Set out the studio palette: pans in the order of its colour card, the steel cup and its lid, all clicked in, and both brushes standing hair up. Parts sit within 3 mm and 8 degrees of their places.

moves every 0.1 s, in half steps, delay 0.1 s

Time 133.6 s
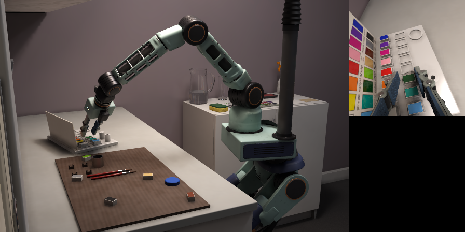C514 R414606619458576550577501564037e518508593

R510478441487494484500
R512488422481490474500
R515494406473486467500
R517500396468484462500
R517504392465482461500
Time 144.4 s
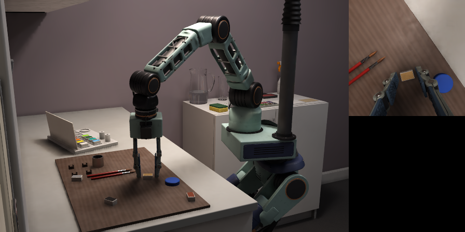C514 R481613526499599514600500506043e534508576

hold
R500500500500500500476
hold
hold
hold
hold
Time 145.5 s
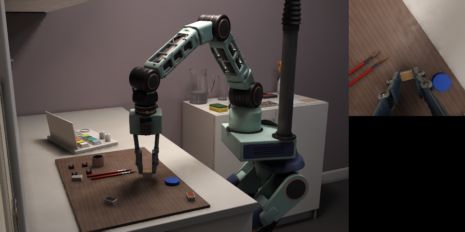C514 R480609527499599514600500506029e534507577

R456476562498492499500
R439484585500488500500
R430492596500486500500
R428496602500484500500
R426498605502482501500
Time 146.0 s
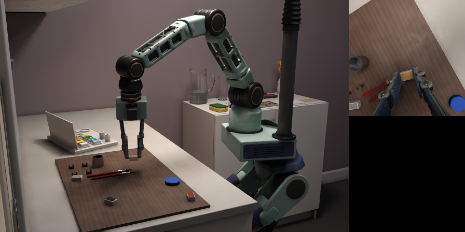C514 R465604547498599513599500516029e531502587

R426498605502480501500
R426498601500480500500
R428498602499480502500
R427498603501478503500
R428498602502478501500
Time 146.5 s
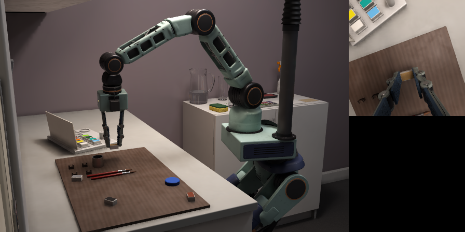C514 R445603575496599512594500534029e524502598

R426498601502480501500
R426498601499480502500
R427498603499480502500
R427498603502480501500e456528551
R426500605504482502500
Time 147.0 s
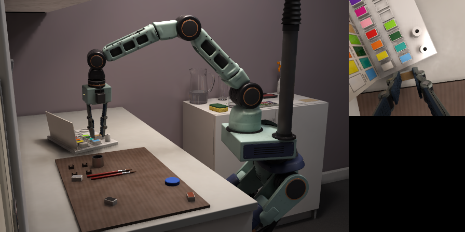C514 R425603603494599511586500552029e513507609

R425500603501484503500
R431502594501484503500
R440506583501488503500
R455512563502492501500
R468516543
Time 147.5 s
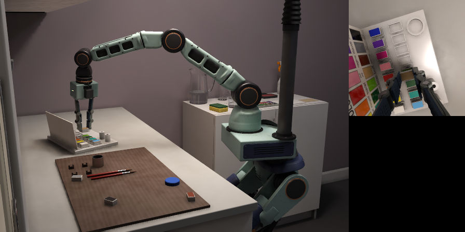C514 R407603628492599511578500563029e500519622

R482516523501498503500
hold
hold
hold
hold
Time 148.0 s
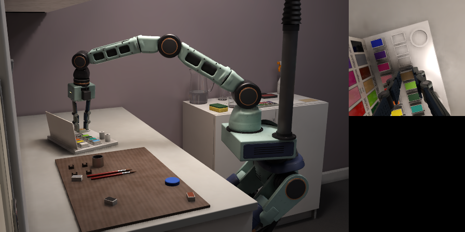C514 R403606632491599511576500564029e497524625

R500510500
R500520500
R500524500
R500516500
R500514500
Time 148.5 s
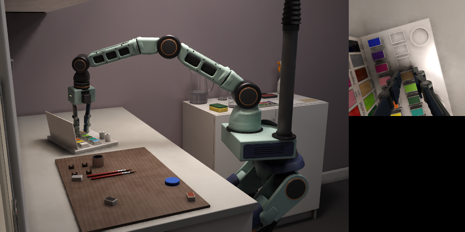C514 R403610632491599511577500564029e496525625

R500516500
R500518500
R500528500
R500534500499500497500
R500540500
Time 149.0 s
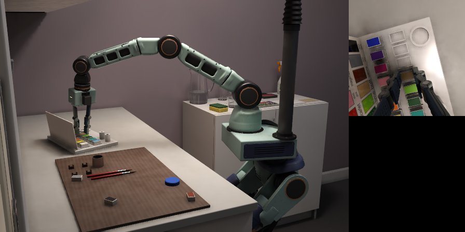C514 R404611632490599511577500564029e496525624

R500540500
hold
hold
R500518500
R500500500500500500500
R500496500
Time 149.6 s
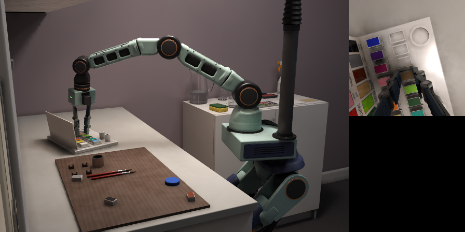C514 R403611632490599511577500564029e496524624

hold
hold
R500496500500500500514
hold
hold
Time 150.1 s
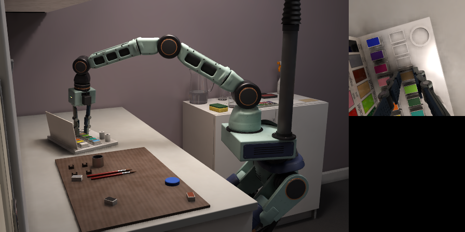C514 R403610632490599511577500564032e496524624

R500500500
hold
hold
R501490498
R502472496
R511462485500498500500
